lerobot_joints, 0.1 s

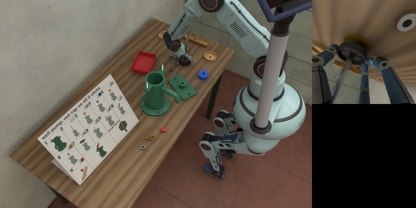R joints -3 38 107 -55 39 49, 450 -105 759, 2 -51 -86, 100 2 1, 45, tips 0 -73 145, 5 6 146, -7 7 147. Torso joints 210. Base. Camera -79 982 1897, 32 -50 -80, -84 -54 0
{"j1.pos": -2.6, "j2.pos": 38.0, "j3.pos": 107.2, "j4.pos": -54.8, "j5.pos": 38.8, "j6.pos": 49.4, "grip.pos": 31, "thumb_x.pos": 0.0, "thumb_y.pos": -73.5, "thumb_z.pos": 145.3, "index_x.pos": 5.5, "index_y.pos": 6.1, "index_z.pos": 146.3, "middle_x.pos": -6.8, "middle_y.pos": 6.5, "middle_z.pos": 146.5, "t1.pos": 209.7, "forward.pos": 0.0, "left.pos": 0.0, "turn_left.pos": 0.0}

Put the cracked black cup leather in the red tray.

{"j1.pos": -2.5, "j2.pos": 33.5, "j3.pos": 107.9, "j4.pos": -51.2, "j5.pos": 41.2, "j6.pos": 44.6, "grip.pos": 21, "thumb_x.pos": 0.0, "thumb_y.pos": -58.2, "thumb_z.pos": 148.0, "index_x.pos": -6.6, "index_y.pos": -3.0, "index_z.pos": 138.2, "middle_x.pos": 4.1, "middle_y.pos": -1.7, "middle_z.pos": 139.2, "t1.pos": 209.8, "forward.pos": 0.0, "left.pos": 0.0, "turn_left.pos": 0.0}
